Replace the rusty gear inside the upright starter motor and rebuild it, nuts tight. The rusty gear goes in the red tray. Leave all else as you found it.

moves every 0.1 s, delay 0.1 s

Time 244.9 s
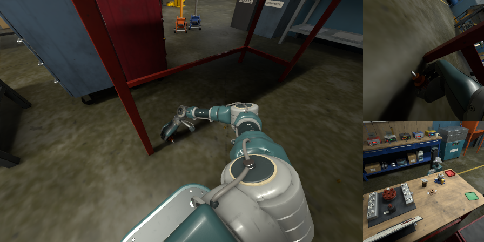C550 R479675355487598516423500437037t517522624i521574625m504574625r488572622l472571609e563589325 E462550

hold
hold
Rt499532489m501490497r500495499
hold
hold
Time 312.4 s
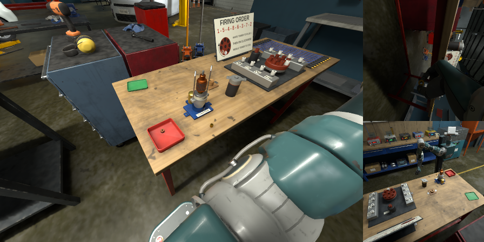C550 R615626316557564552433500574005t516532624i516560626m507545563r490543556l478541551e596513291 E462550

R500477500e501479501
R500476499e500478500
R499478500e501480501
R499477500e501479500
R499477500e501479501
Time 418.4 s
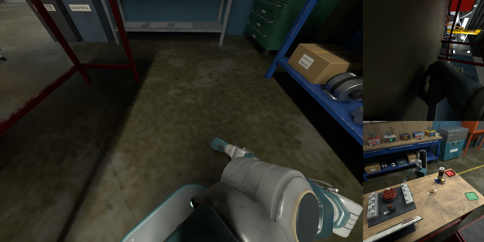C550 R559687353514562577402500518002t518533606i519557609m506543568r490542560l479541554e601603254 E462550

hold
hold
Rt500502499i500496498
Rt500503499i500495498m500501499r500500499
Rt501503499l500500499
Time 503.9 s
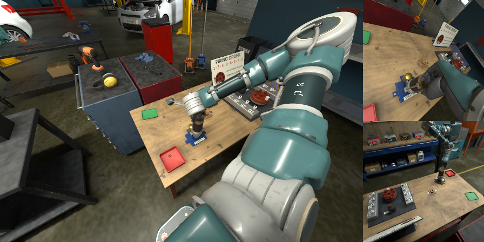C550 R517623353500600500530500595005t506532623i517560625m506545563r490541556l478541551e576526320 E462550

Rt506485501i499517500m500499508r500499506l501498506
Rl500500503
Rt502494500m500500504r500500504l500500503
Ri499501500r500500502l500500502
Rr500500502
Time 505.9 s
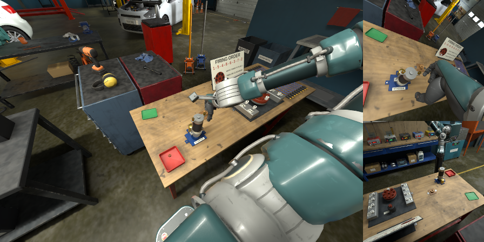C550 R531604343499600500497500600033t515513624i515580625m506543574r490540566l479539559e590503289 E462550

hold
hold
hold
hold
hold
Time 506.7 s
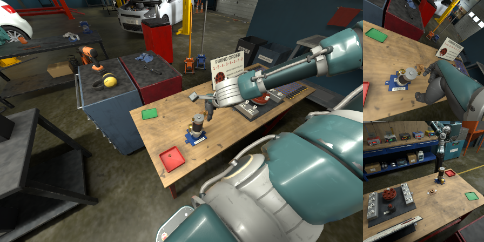C550 R531604344499600500497500600033t515513624i515580625m506543574r490540566l479539559e590503288 E462550

done
